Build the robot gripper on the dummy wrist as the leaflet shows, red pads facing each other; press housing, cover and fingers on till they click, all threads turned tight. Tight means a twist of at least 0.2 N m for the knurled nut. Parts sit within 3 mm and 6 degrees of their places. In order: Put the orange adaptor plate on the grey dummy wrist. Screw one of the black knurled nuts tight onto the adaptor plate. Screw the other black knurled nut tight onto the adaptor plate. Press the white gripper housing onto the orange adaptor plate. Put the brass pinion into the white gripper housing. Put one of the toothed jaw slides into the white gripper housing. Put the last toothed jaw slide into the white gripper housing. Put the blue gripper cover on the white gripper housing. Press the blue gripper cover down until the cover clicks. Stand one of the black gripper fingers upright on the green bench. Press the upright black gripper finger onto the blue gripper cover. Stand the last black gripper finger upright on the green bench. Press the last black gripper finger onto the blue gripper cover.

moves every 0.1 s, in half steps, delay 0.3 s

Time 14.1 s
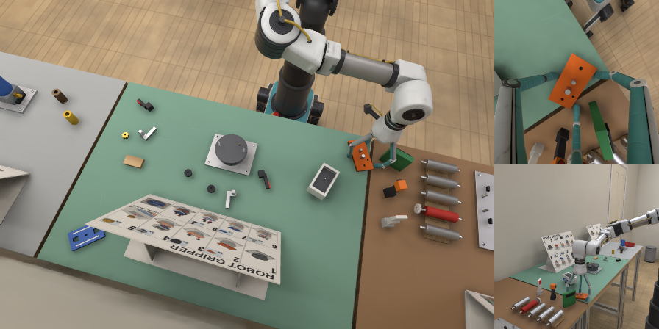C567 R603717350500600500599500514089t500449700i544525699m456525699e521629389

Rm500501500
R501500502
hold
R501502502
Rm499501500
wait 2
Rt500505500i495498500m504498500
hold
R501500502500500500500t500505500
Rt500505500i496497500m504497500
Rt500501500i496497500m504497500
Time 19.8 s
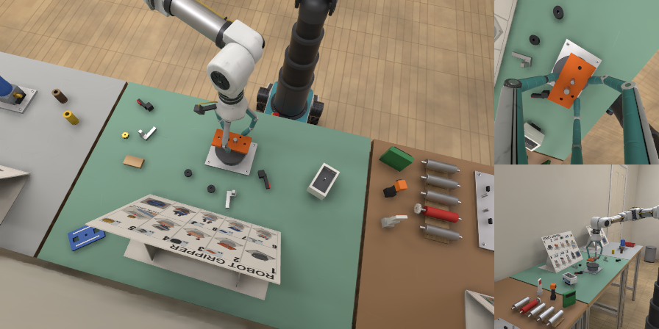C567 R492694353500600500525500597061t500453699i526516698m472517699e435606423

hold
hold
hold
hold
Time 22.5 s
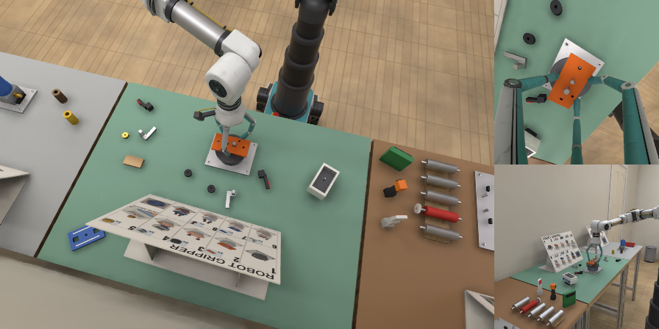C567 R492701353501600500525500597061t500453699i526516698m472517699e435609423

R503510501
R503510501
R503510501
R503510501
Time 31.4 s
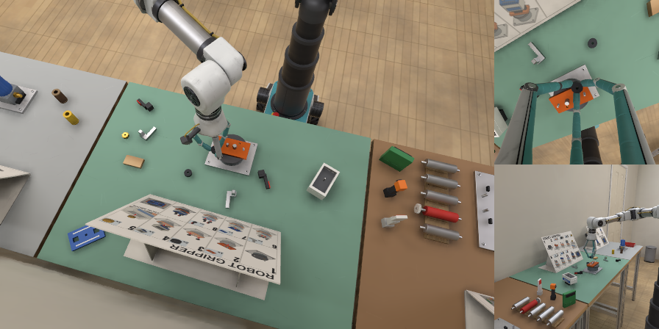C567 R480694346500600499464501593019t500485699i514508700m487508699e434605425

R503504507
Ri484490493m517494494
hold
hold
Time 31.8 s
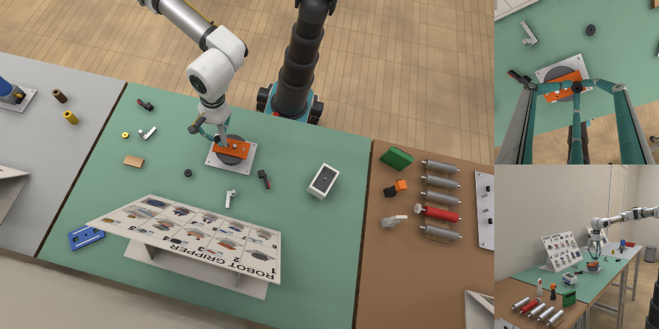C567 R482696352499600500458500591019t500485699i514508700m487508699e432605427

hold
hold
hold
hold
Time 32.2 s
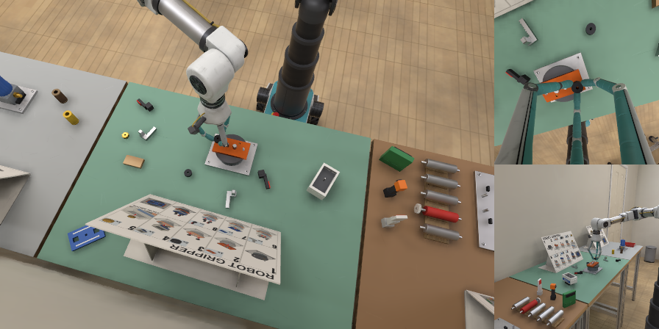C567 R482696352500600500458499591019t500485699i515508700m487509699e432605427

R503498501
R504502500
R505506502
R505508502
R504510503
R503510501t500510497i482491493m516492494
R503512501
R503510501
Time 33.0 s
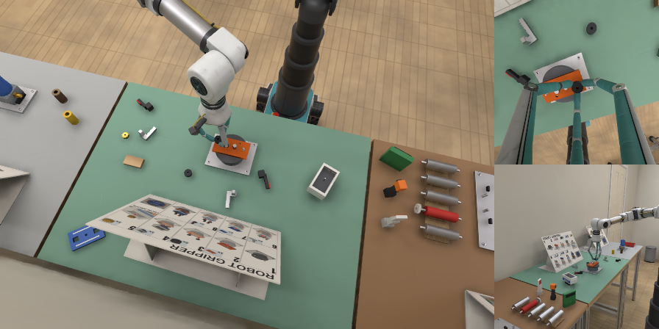C567 R482698352500600500458500591019t500485699i515508700m487509699e433606426

R503512501
R503510501
R501510502
R504510503
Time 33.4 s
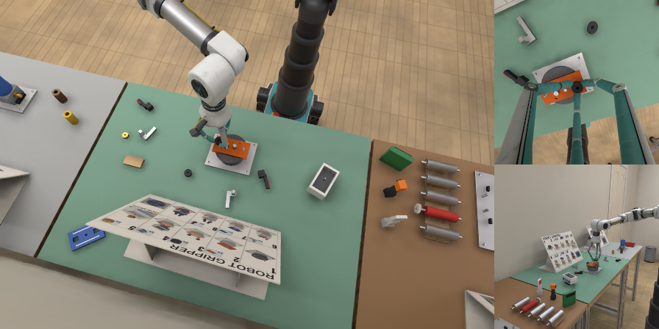C567 R482700352500600500458499591019t500485699i514509700m487508699e433607426

R503498501
R503496501
hold
hold
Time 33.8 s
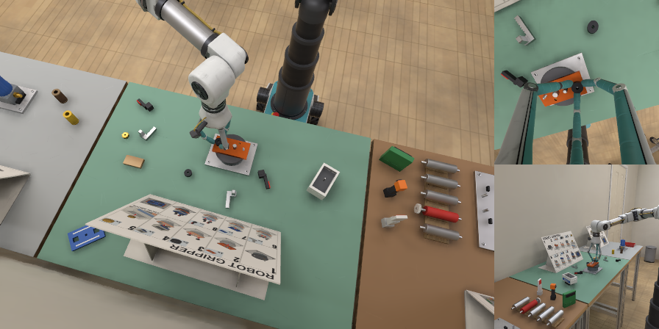C567 R482701352499600500458500591019t500485699i514509699m487508699e433608426

hold
hold
R502498504499522498500
R502498504499548498500
R499498503498586501500
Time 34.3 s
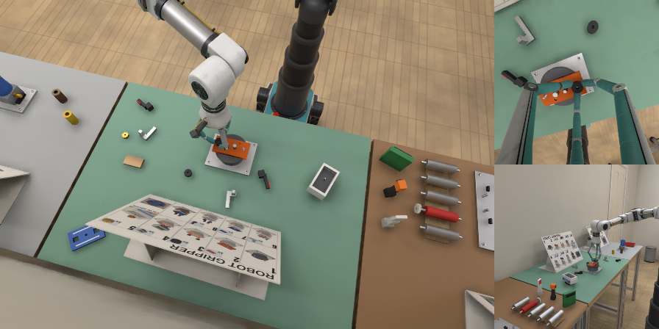C567 R482701352500600500458499591019t500485699i514509700m487508699e433608426

R501498502500616500500
R501498502500636500500e497512508
R502498504500644500500
R502498504500646500500
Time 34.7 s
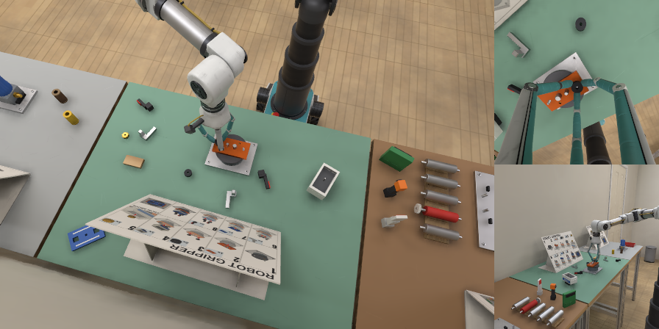C567 R482701352500600500496500600019t500485699i515508699m488508699e433609427

R502498504500646500500
R502498504500648500500i481493492m515492494e500514504
R503498501500648500500i480497493m512487494
R504498500500648500500t501509497i482502495m508486496
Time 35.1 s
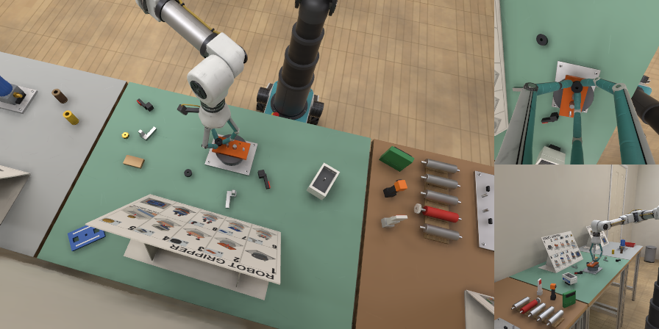C567 R482701352500600500570500572019t500484699i515505699m490511699e433612428

R504498500500648500500t501510497i480504495m506481496
R504498500500648500500t501511496i478505494m501477496e503514501
R504498498500648500500t501511496i480503494m508479494
R503498496500648500500t501510497i483501495m512481494
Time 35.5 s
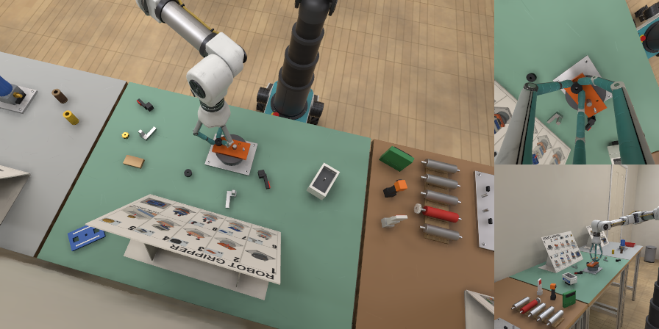C567 R481701352500600500600500496018t500485699i514504698m490513699e433614429

R500496496500648500500t501510497i485499495m516485493
R498496496500648500500
R496496497501648502500e502514504
R496498497501648502500
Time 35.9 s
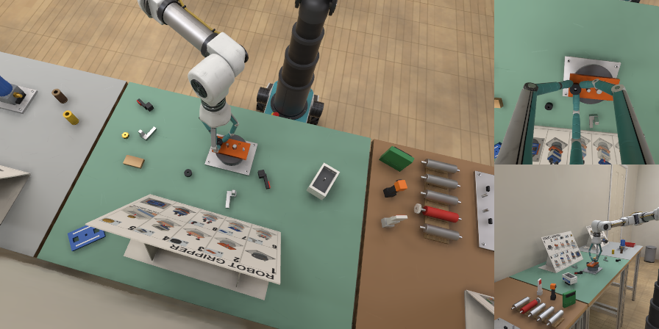C567 R482701352501600500564499423018t500485699i510507698m483509700e433617429

R497498499501648502500i484504496m515482493
R497498499500648500500
R496498502500650500500i485506497m514480493e502518508
R497498504501648502500
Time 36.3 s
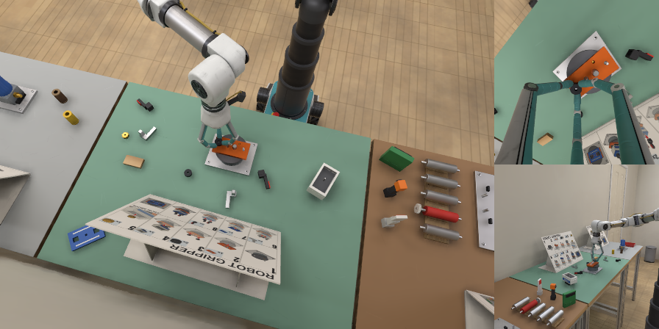C567 R482701352500600500487500401017t500485699i511502697m485511700e434620429

R496498506501648502500t500509497i486499496m517484492
R498498505501648502500e504520505
R499498507500648500500
R499498507500648500500m518486492
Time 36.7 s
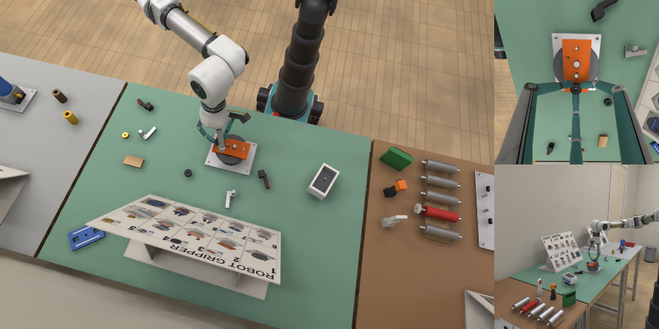C567 R482701351500600500417500444018t500486699i510509699m483508700e435623430

R502498508500640500500e503520507
R503498507502602499500
R503498507
hold
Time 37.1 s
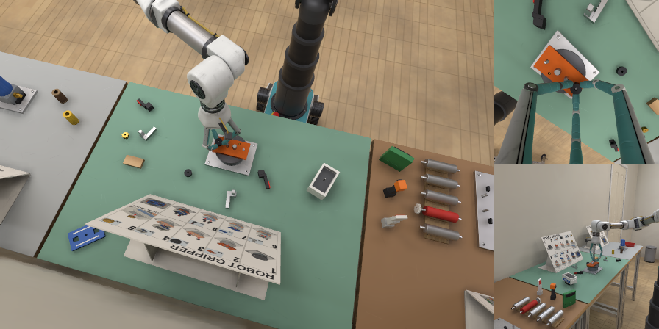C567 R481701351500600499403500523018t500485699i510508699m483508700e435627431

hold
hold
R506498508501500502500i486499495m518487492
hold
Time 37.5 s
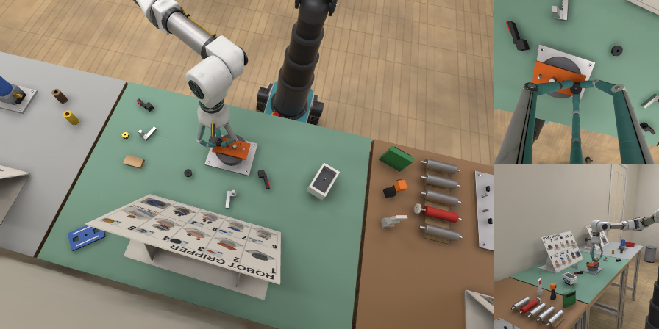C567 R481701351501600499411501547018t500485699i510508699m483508700e435627431

hold
hold
R505494506502494499500t500504499i493499498m509493497
R505490506502488499500t500499500i499500500m500500501
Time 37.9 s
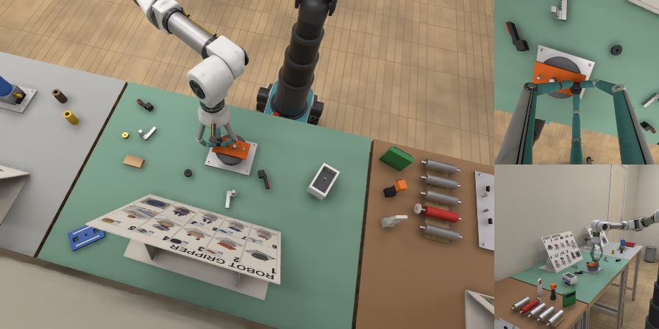C567 R481701351500600499412500547018t500485699i511508698m484508700e436628431

R505486506502478499500i500501500m499500500
R504482505500464500500t500499500i500501500m498501500
R504486503500434500500t500499499i500501499m497501499
R503490501500402500500t500498500i500501499m497502500
R503496501500376500500i501501499e494478496
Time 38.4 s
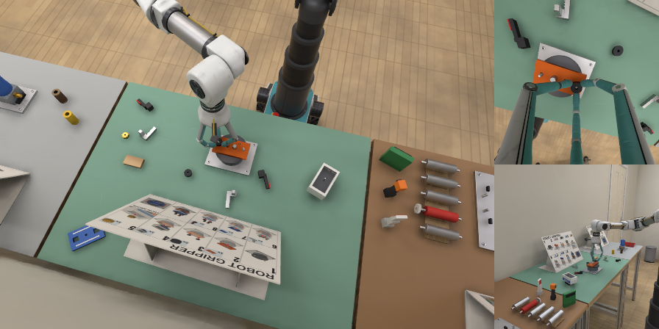C567 R482700352500600500409500541022t500483699i514509700m484508700e435627431

R503498501500362500500
R501496502500354500500t500499500i503501500
R503496501500352500500t500498500
R503498501500350500500i503500501e493476499
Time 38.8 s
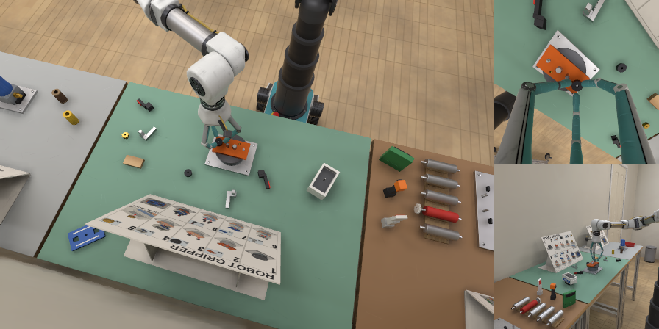C567 R482699352500600500401500487027t500481699i515510698m481510700e435624430

R503498501500350500500m500501500
R501498502500350500500
R501496502500350500500t500499500i501500500
R501498502500350500500e495480498
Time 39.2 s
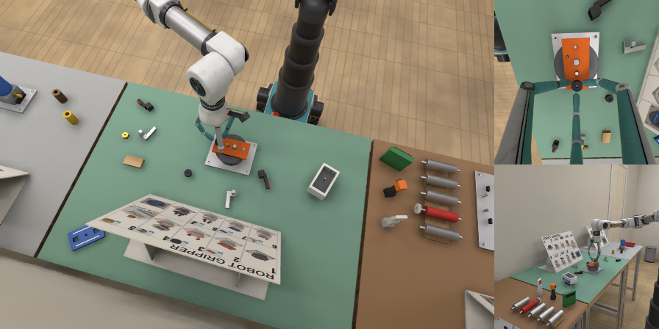C567 R482699352500600500443500418030t500479699i518511699m481510700e434620430

R503496501500350500500
R503498501500350500500
R503498501500350500500
R503498501500350500500e498482496
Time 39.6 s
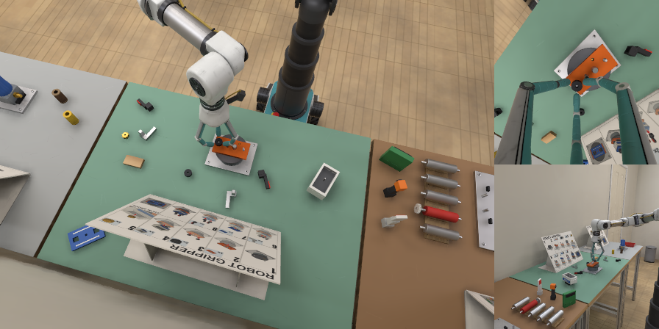C567 R482699352500600500525500403032t500478699i519511699m481511700e433617429

R503496501500350500500
R503496501500350500500
R503496501498350501500
R504498503500352500500e496480500
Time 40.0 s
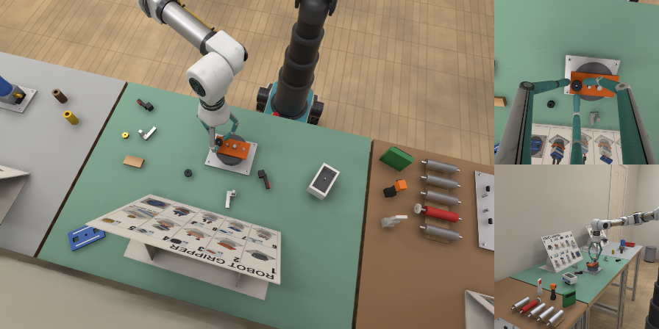C567 R482699352500600500589500455032t500478699i519511699m481511700e433614429

R504498503500352500500
R503498501500350500500
R503498501500352500500
R503498501498362501500
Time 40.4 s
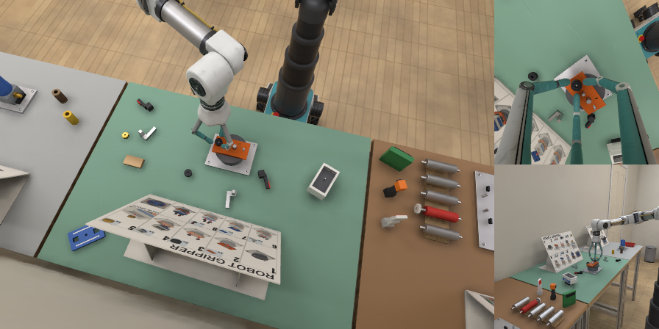C567 R482699352500600500593500537032t500478699i519511699m481511700e432611428

R503500501498374501500e499490498
R503502501500374500500
R503504501500370500500
R503506501500374500500
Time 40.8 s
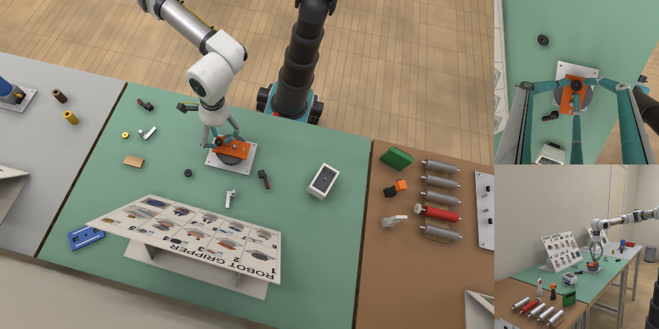C567 R482699352500600500537500593032t500478699i519511699m481511700e432610428

R501506502500390500500e499490498
R501502502500426500500
R503500501500460500500
hold
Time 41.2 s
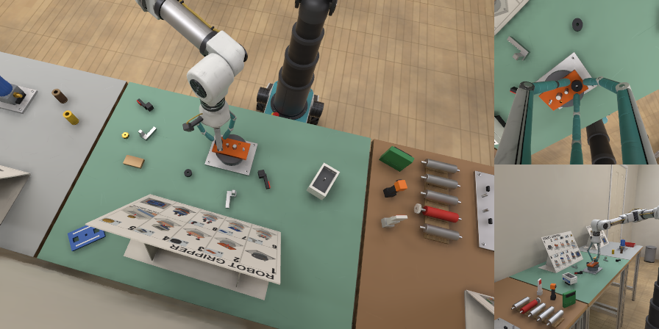C567 R482700352500600500467500594032t500478699i519511699m481511700e433609427

hold
hold
hold
R501498502498504501500t500504500i496498500m505497499
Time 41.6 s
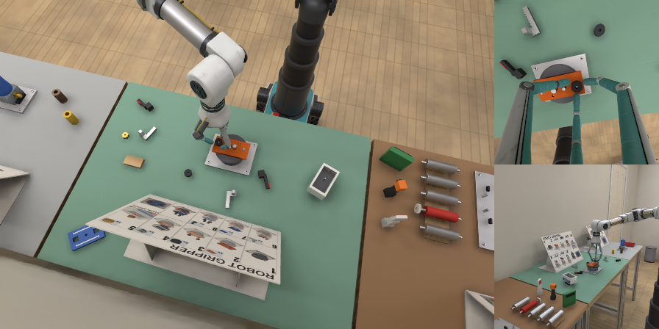C567 R482701352500600500445500583032t500478699i519511699m481511700e433608427

R501498502498508501500
R501498502498510501500t500504500i496498500m505497500
R503498501500512500500t500504500i496498500m504498500
R503496501500518500500t500504500i496498500m499500500
R503498501500532500500t500501500i499499500m502499500
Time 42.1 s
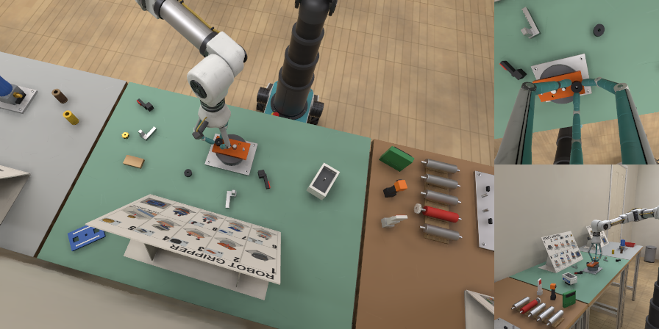C567 R482701352500600500447500585023t500482699i515509699m485509699e432608427

R503498501500568500500t500504498i493496497m508495497
R502498504500606500500t500508497i488493495m513493496
R502498504500634500500i488495495m511493496e500512504
R501496502500648500500i488496496m509494497
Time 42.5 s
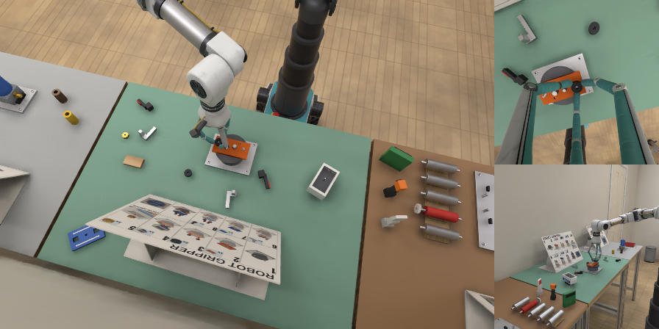C567 R482700352500600500463500593021t500483699i515508700m486509700e432608427

R503496501500652500500
R503498501500652500500t500509497i487495496m511494496
R503496501500652500500t500510497i486493495m513493495e500514504
R504498503500652500500t500512496i484493494m513489494
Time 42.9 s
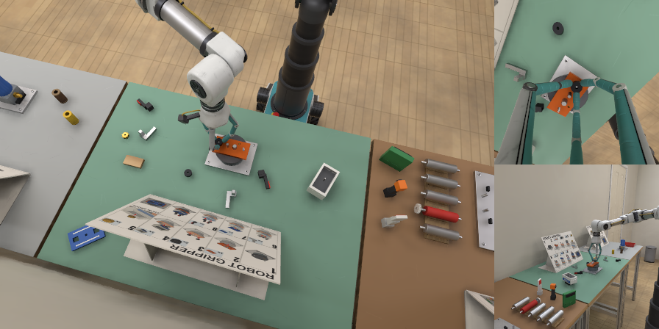C567 R482701352500600500540500592020t500483699i514507699m486507699e433611428

R503498501500654500500t500509497i485498495m509487495
R503498501500654500500t500507498i487501497m505488497
R503496501500654500500t500508498i486501496m508487496e502516504
R504496500500652500500t500509497i485498495m511487495
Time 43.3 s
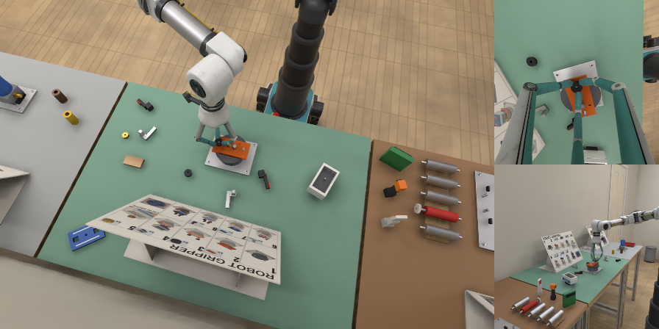C567 R481701352500600499596500529018t500484698i515504699m488510699e433614429

R504496498500652500500t500510497i484496495m514487494
R502496499500652500500e502516504
R502496499500654500500
R500496500500654500500i485497495
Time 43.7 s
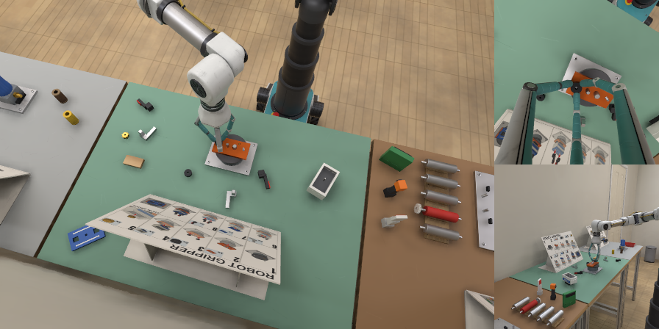C567 R482701352500600500584500446019t500484699i513506699m486508699e433616429

R500496500500654500500
R500496500500652500500e503518505
R501498502500652500500t500509497i486500495m513487494
R501498502500654500500t500510497i484498495m514486493
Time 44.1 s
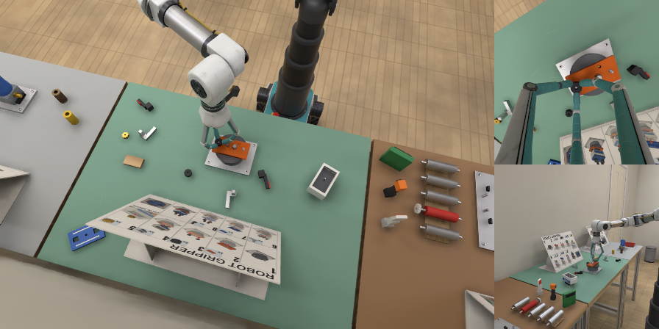C567 R482700352500600500513500401018t500484699i513506699m486509699e434620430

R499496503500654500500e502518508
R499496503500654500500i485497495
R500496504500652500500
R502496504501652502500
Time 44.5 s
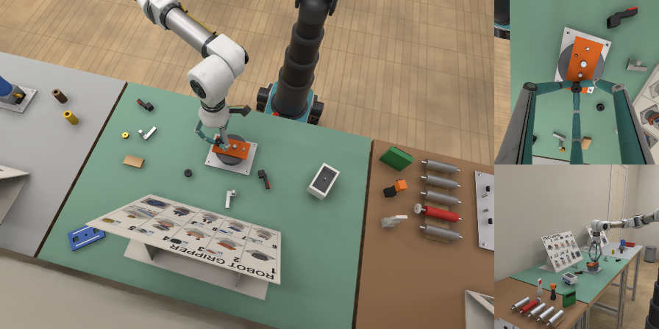C567 R482701351500600500433500426019t500484699i512507699m485508699e434623430

R502496504501652502500e505522506
R503496505500646500500
R503496505500606500500
hold
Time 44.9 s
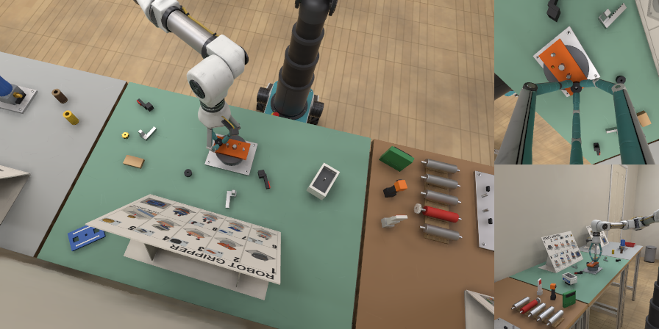C567 R481701351500600500400500503019t500484699i512507699m485508699e435627431

hold
hold
hold
hold
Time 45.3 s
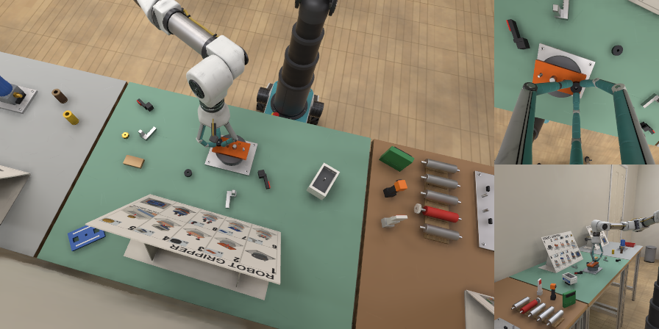C567 R481701351500600500412500547019t500484699i512507699m485508699e436629432

R504492505500494500500t500505498i492499497m508493497
R504488505500484500500t500501500i500500501m500500501
R504486505500464500500t500499500i501501500m499500500
R504484505501440502500t500499500i501501500m499501500
R504488503501406502500t500498499i501501499m498501499e492476497
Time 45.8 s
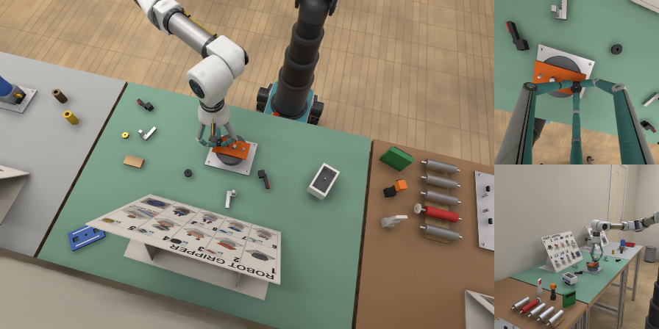C567 R481700351500600500411500546020t500483699i513507699m485508700e436629432

R503494501500376500500t500497500i502501500m497502500e491474495
R503498501500356500500i504502500
R503498501500348500500t500498501m499502500
R503498501500344500500e494476496
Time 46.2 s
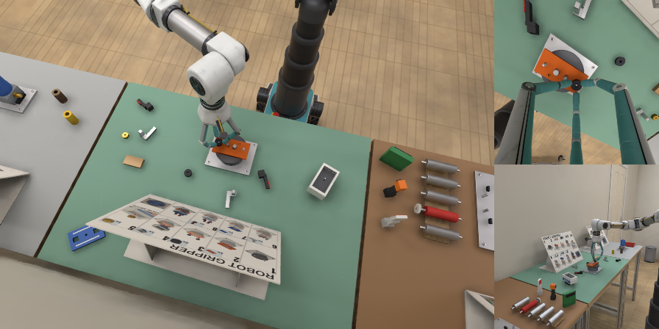C567 R481699352500600500400500502025t500481698i515509699m482509699e435626431

R503498501500344500500i501501500
R503498501500342500500
R503496501500342500500
R504498503501342502500e495478498
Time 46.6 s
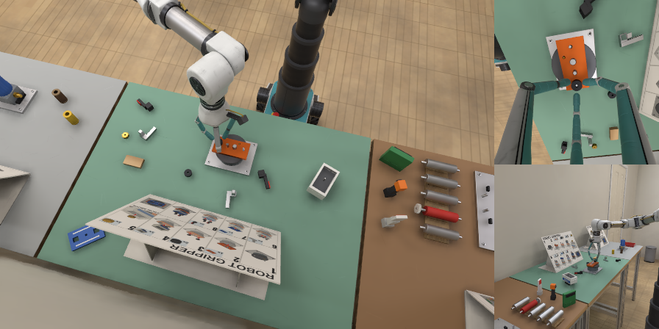C567 R482699352500600500434500425030t500479699i518510699m482511700e434622430

R503496501501344502500
R503498501501344502500
R503498501500344500500
R503498501500342500500e495478498
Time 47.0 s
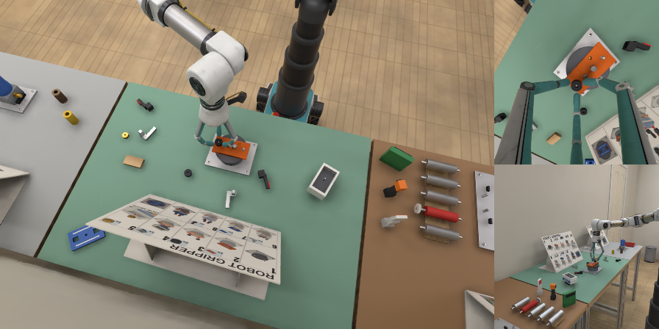C567 R482699352500600500518500402030t500479699i518511699m481511700e433619430

R501496502500342500500
R503496501500342500500
R504496503500344500500
R504498503501344502500e498482496
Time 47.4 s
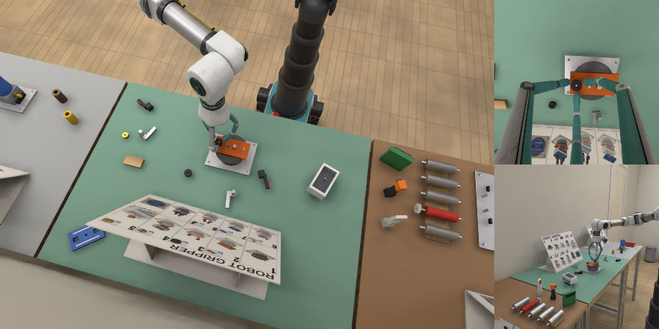C567 R481699352500600500588500452030t500479699i518511699m481511700e433615429

R503498501501344502500
R503498501501342502500
R502496499500344500500
R501498502500356500500e497484499
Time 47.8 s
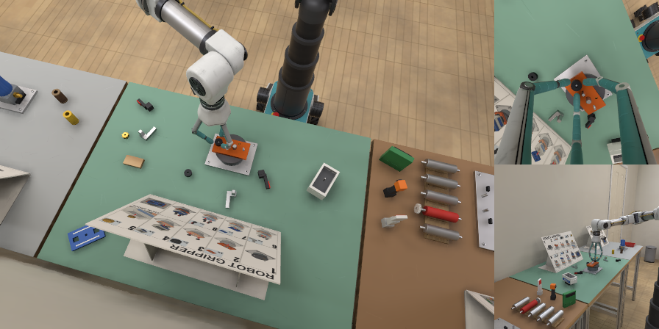C567 R482699352500600500593500538030t500479699i518511699m481511700e433613428

R501500502500366500500
R503502501500368500500
R504506503500364500500
R504506503500370500500
